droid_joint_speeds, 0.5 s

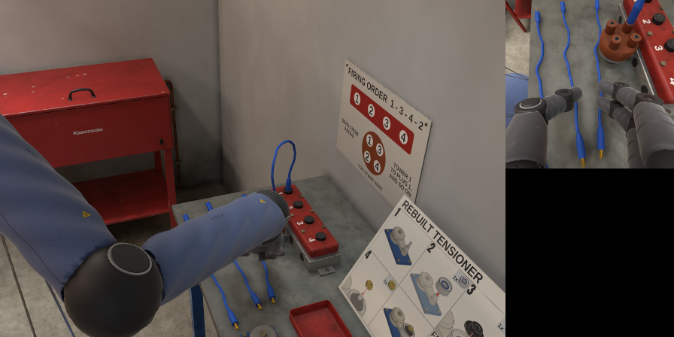R joints 51 66 -76 105 -42 4 136, 685 -311 950, 20 58 -79, 95 -31 1, 23, tips 0 -24 176, 15 22 178, -15 22 178. Torso joints 936. Base. Camera 231 -1244 1865, 36 76 -54, 90 -43 1

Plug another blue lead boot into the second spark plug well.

[0.40, -0.21, -0.27, 0.04, -0.89, -0.58, 0.04, 0.85, 0.000, 0.000, 0.000, 0.000, 0.000, 0.000, 0.000, 0.000, 0.000, -0.002, 0.000, 0.000, 0.000]
